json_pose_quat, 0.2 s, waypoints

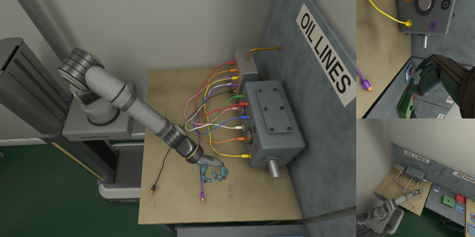R 512 -333 116, 12 -69 -71, 99 10 7, 12, tips 15 23 90, 14 57 92, 5 36 62. Base. Camera 431 -516 810, -5 54 -84, 100 -1 -7
{"arm": {"position": [0.512, -0.333, 0.116], "rotation": [0.303, 0.629, 0.678, -0.231], "gripper": 0.012, "thumb": [0.015, 0.023, 0.090], "index": [0.014, 0.057, 0.092], "middle": [0.005, 0.036, 0.062]}, "base": [0.000, 0.000, 0.000]}

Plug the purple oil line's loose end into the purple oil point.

{"arm": {"position": [0.485, -0.350, 0.113], "rotation": [0.258, 0.659, 0.664, -0.243], "index": [0.015, 0.057, 0.091], "middle": [0.005, 0.037, 0.062]}}
